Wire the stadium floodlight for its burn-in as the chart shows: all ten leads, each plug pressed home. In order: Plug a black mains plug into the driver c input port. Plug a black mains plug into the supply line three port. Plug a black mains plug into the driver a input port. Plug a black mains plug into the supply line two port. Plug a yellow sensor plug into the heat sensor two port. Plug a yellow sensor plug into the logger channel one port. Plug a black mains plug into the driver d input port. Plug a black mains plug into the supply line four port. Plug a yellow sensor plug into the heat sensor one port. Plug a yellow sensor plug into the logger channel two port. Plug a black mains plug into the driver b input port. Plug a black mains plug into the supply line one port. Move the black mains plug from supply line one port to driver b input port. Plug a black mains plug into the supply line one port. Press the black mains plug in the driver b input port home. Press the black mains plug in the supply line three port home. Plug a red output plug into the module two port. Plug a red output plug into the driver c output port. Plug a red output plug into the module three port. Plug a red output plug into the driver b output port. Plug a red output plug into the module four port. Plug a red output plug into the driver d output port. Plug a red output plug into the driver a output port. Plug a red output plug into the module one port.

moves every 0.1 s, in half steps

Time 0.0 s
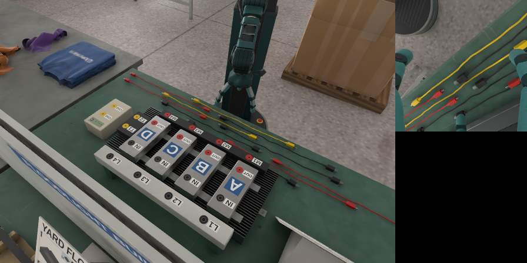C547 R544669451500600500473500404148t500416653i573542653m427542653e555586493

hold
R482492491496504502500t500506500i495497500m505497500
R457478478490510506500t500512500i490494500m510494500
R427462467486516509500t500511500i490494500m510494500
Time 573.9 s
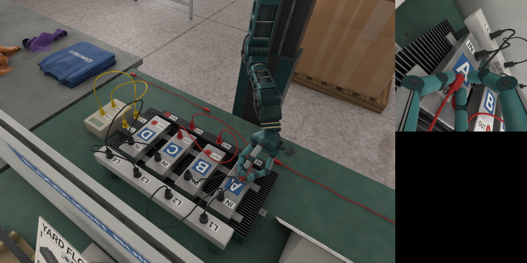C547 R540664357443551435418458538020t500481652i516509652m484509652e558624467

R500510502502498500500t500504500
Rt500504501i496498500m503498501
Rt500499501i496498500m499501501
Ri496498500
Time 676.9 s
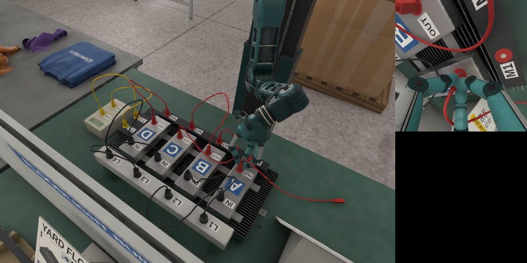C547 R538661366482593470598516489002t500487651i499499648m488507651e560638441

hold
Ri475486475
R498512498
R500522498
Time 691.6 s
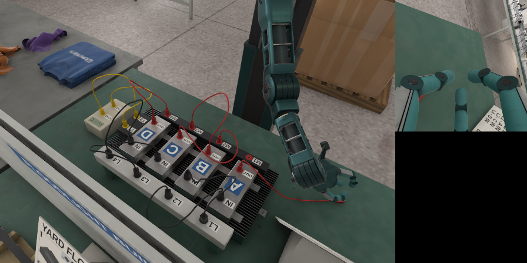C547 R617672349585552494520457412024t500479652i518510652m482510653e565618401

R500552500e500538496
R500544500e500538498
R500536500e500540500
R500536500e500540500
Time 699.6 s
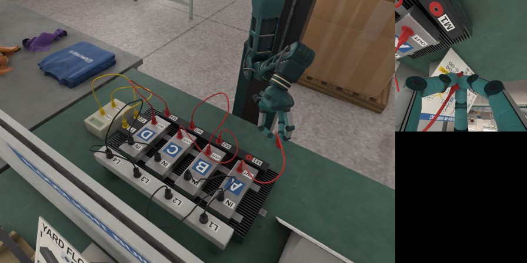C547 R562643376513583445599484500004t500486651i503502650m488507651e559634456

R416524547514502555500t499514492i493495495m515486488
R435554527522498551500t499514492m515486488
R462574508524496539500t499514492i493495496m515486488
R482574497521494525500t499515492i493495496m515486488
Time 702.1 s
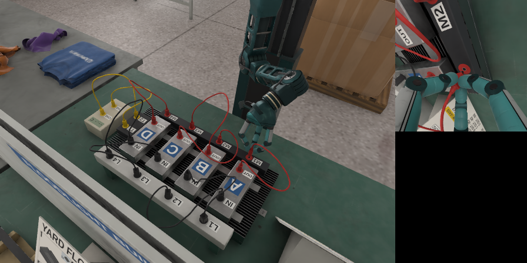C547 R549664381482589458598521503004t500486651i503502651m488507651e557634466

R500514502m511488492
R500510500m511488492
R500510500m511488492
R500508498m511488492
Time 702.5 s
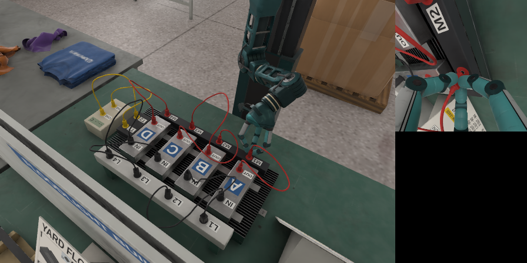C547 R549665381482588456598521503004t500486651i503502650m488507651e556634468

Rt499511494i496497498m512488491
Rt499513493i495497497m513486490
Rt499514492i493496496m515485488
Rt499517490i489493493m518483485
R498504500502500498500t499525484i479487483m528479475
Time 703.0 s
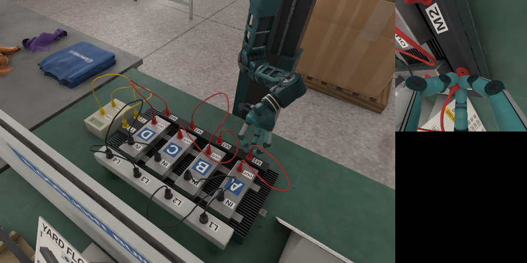C547 R549666381482588456598521503004t500486650i503502650m488507650e556634468

R498506500504500496500t499528481i476485479m531477470
R498508498504500496500t499528481m531477470
R498508496t499528481i477486480m531477470
R498508496502500498500t499527481m531477470
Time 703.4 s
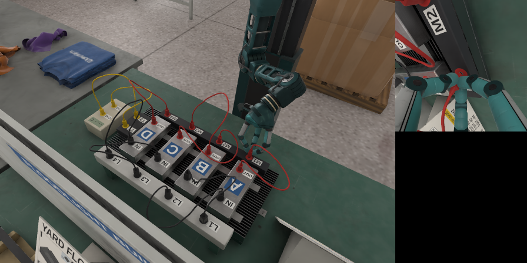C547 R549666382484589458598519503002t500487650i502501650m489506650e556634468

Rt499527481m531477470
Rt499527481i478487481m531477470
Rt499527481i478487481m531477470
Rt499527481m531477470
R498510496t499527482i478487482m531477470
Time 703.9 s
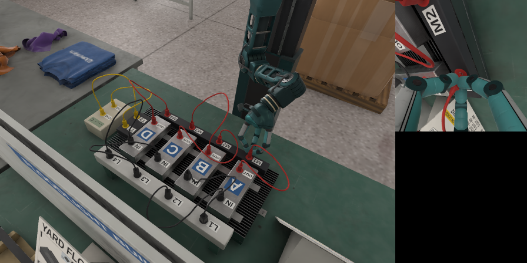C547 R549666382485590458598518503002t500487650i502501650m489506650e556634467

R498516496t499527482m531477470
R498518496t499527482m531477470
R498518494t499527482i479487483m531477470
Rt499527481m531476470
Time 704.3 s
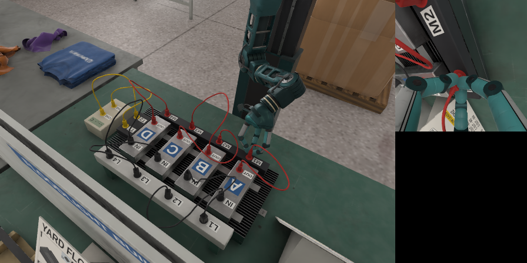C547 R549667382484589458598518503002t500487650i501501649m489506650e556634468

Rt500524485i472484472m531482474
hold
hold
hold
R496516492
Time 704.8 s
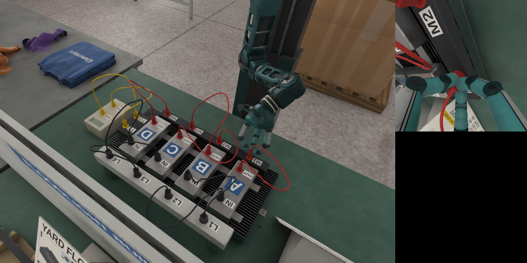C547 R549667382485589458598518503001t500487650i499500648m489506650e556634468

R496518494t500526483i473484472m533481472
R498518494
R498518494
Ri473485472
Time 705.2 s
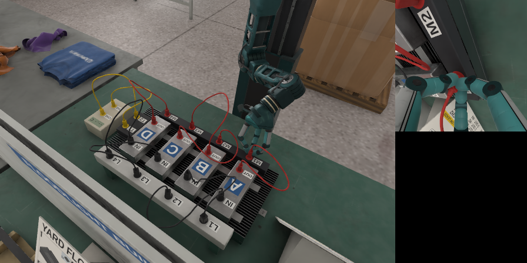C547 R549668382485589458598518503001t500489649i497498646m490506649e556634468

R496514492i476486474
hold
Rt500502500i498499500m507496497
Rt500513493i486492488m521488486
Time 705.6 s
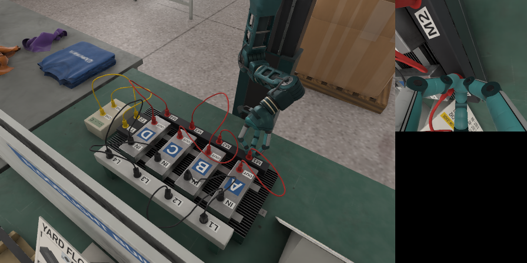C547 R549669382485590458598518503001t500488649i497498646m490506650e556634468

Rt500523485i475485474m532482472
Rt500496503i507504506m498501502
Rt500498503i509505506m496502502
hold
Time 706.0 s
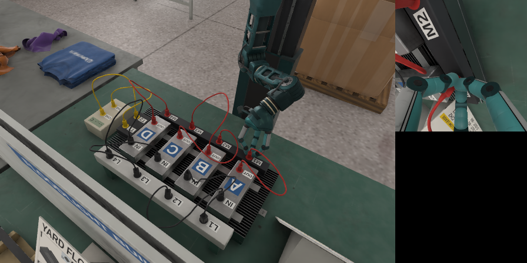C547 R549670382485590459598518503002t500486651i499499649m489506651e556634468

Rt500503501
Rt500503501
Rt500504501
Rt500505500
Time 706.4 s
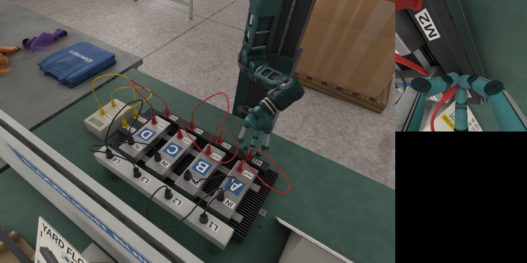C547 R549670382484590459598518503004t500488652i503502651m486508652e556634468

Rt500506500
Rt500506499
Rt500507496i494496496m508496496
R502502494t500503496i498499497m505497497
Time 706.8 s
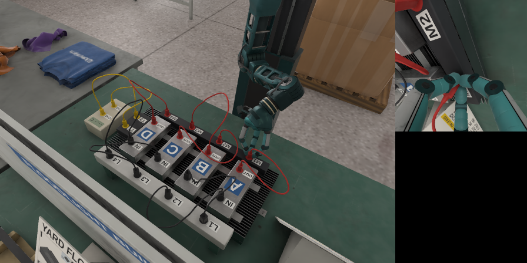C547 R549669382484590459598519503004t500490654i504502652m486508652e556634468

R504500496t500494498i507504500m499500499
R504496500t500489499i515509501m494504501
R502492502t500488501i515509503m492504502
Rt500489501i514508502
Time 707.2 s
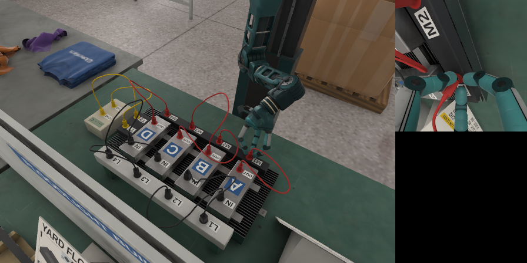C547 R549669382485590459598518503020t500481652i514508651m483510652e556634469

R500498500t500495501i507504502
R500498500t500499500i502501500
R500498498t500501500
Rt500502500
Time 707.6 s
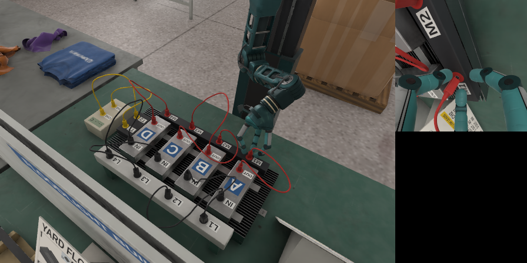C547 R549668382485590459598518503030t500476653i520512653m480511653e556634468

R498498498
hold
hold
hold
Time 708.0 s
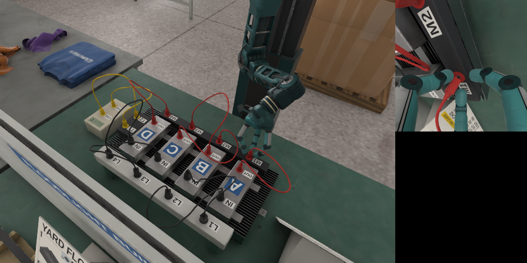C547 R549668382485590459598518503029t500478653i520512653m480511653e556634468

R500490498510496498500
R498480494520492495500
R496476490528488491500
R494476488534486489500
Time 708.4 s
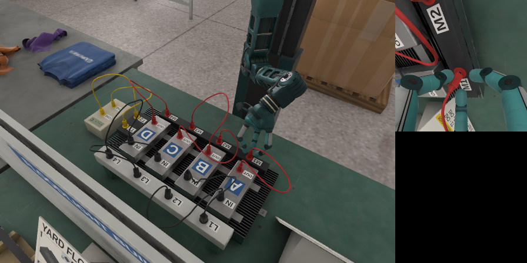C547 R549664381491596472598513512028t500478653i520512652m480511653e558634462

R495478486536486489500
R495480484536486491500
R493488482532488491500
R493494480526490493500
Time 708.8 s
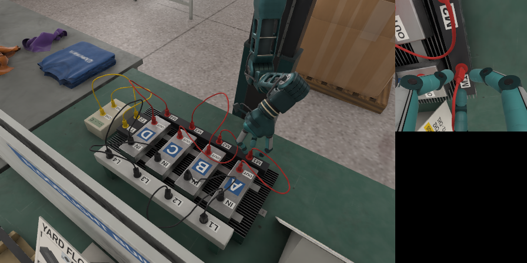C547 R548661378499600496597502523028t500478653i520512652m480511653e560632446

R494498488514494497500
hold
R500500502500500500500
R500500500t500503500i498499500m503498500
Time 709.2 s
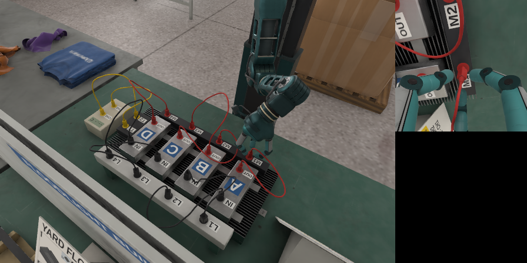C547 R547661378500600500597500525028t500478653i520511652m480511653e560631442

Rt500505500i496497500m505497500
Rt500505500
Rt500505500i496497500m505497500
Rt500505500i495497500m505497500
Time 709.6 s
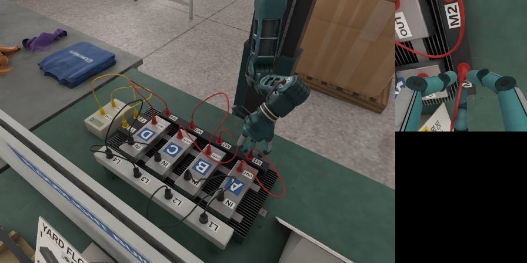C547 R547661377500600500597500525017t500484653i515509653m486508653e560631441

Rt500505500m505497500
Rt500505500i495497500m505497500
Rt500505500i495497500m505497500
Rt500505500i495497500m505497500
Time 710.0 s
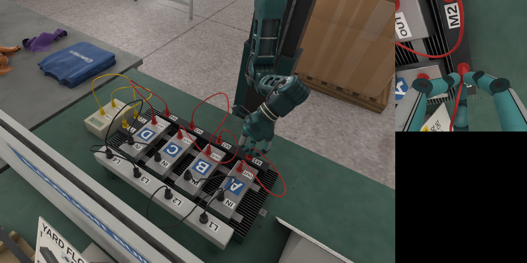C547 R547661377500600500597500525006t500489653i511506653m491505653e560631441

Ri495497500m506497500
Rt500504498i495497497m505497497
Rt500510495i488493493m512493493
Rt500515492i482490489m518490488
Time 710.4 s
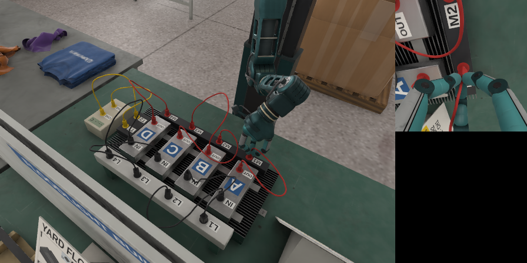C547 R547661377500600500597500525003t500491653i510506653m492505654e560631441

Rt500512494i485491492m515491491
Rt500513493i484491490m516491489
Rt500514493i482490489m518490488
Rt500515492i481489488m520489487
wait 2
R500502504t500521487i474485480m527485479
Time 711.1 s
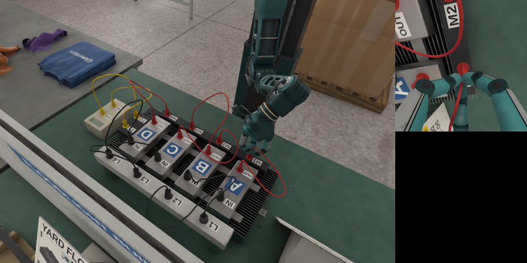C547 R548661377500600500597500525002t500492653i509505654m492504654e560631441

R500502508t500524485i470482476m530482475
Rt500524484i469482475m531482474
hold
R498504504
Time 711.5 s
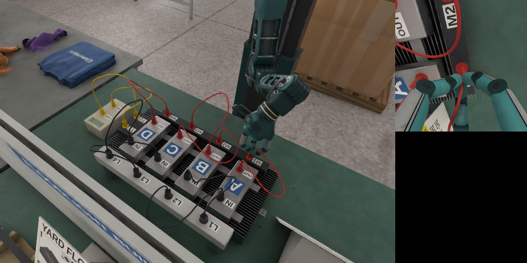C547 R548661378500600499597500525001t500493652i509505653m492504654e560632442

R498506504
R498510504
R496514504
hold
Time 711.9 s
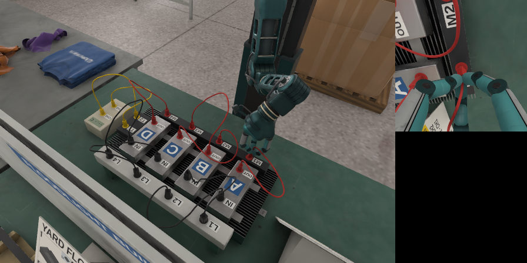C547 R548661378500600499597500525001t500493652i509505653m492504654e560632443

hold
R496518504
R496524504t500524484i468482474m532481472
R496526504
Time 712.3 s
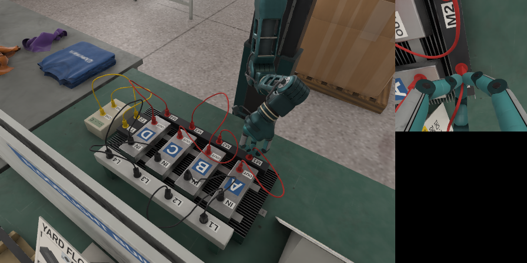C547 R548662378500600499597500525001t500493652i509505653m492504654e560632443

R496522504
R496524504
hold
hold
hold
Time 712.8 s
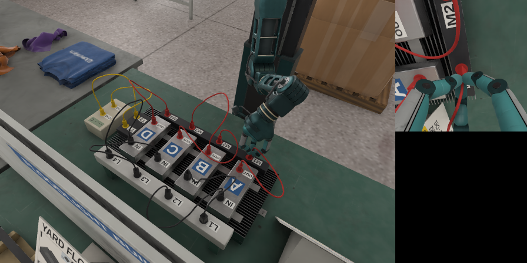C547 R548662378500600498597500525001t500493652i509505653m492504654e560632443

R498512502
R500500500
R502496498
R502494500
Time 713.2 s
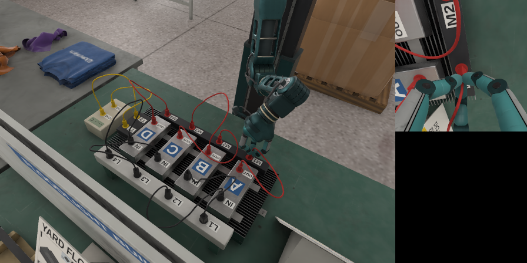C547 R548662378500600500597500525001t500493652i509505653m492504654e560632443

Rt500519489i474485481m526485480
Rt500518490i476486483m525486482
hold
R500496500
hold
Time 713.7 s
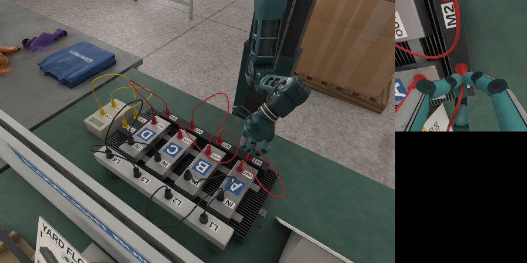C547 R548662378500600500597500525001t500493653i509505653m492504654e560632443

hold
R500494500
hold
R500494502
Rt500520487i473484479m527484478
Rt500519488i474485481m526485480
Rt500521486i472484478m529483477
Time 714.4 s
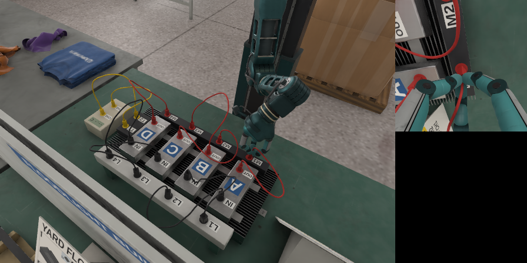C547 R548662378500600500597500525001t500493653i509505653m492504654e560632443

R500500502t500524484i468482474m532481472
R500512502
R498516504t500522486i471483477m530483476
R498516504t500519488i474485481m526485480
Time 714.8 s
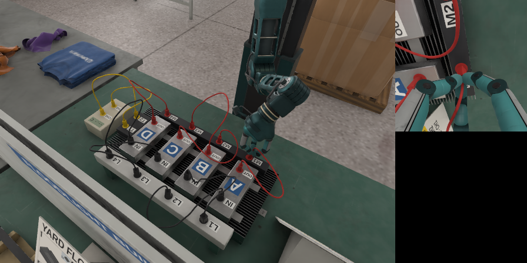C547 R548662378500600498597500525001t500493652i509505653m492504654e560632443

R498512502t500516490i477487483m523487482
R498506502t500504496i489494492m510494491
R498502502t500491499i504502498m495503497
Rt500486500i509505499m490506499
